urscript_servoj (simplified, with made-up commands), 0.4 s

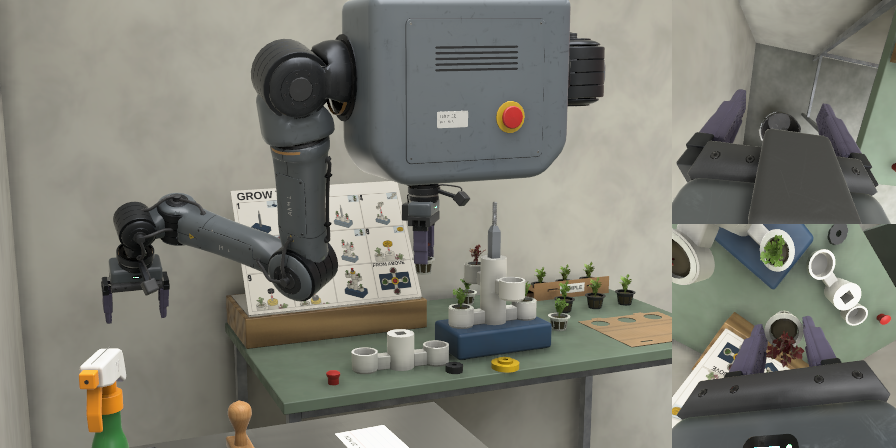R joints 89 33 -108 103 -72 -5 107, 449 -159 209, 0 0 -100, -79 61 0, 47. L joints 15 -11 39 104 55 -88 -95, 447 460 151, 43 0 -90, 0 -100 0, 94. Torso joints 560. Base. Camera -1246 606 624, 93 -31 -18, -32 -95 -2
right: servoj([1.5460, 0.5748, -1.8817, 1.7988, -1.2599, -0.0917, 1.8661])
right: rq_move(127)
left: servoj([0.2631, -0.1896, 0.6746, 1.8129, 0.9679, -1.5330, -1.6625])
left: rq_move(0)
set_torso([0.560])
set_base([0.000, 0.000, 0.0000])

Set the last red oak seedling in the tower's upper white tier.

right: servoj([1.5464, 0.5733, -1.8818, 1.7972, -1.2610, -0.0911, 1.8662])
right: rq_move(128)
set_base([-0.017, 0.000, 0.0000])
